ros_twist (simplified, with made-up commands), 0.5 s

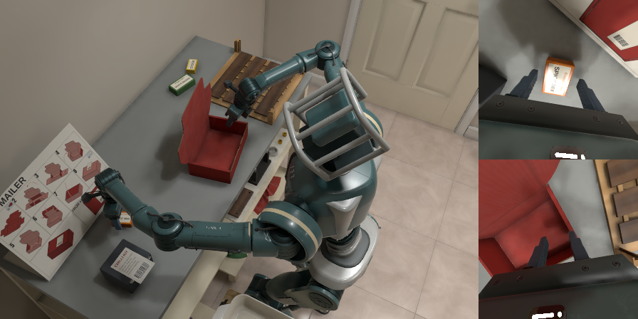R 499 -195 112, 34 1 -94, 0 -100 -1, 40. L 614 325 32, -1 2 -100, 49 -87 -2, 77. Base. Camera -162 762 1365, 34 -51 -79, -84 -55 0

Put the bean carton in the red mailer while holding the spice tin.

right_twist: {linear: {x: 0.000, y: 0.000, z: 0.000}, angular: {x: 0.00, y: 0.00, z: 0.00}}
right_gripper: {position: 0.040}
left_twist: {linear: {x: 0.000, y: 0.000, z: -0.015}, angular: {x: 0.00, y: 0.00, z: 0.00}}
left_gripper: {position: 0.077}
cmd_vel: {linear: {x: 0.000, y: 0.000}, angular: {z: 0.000}}
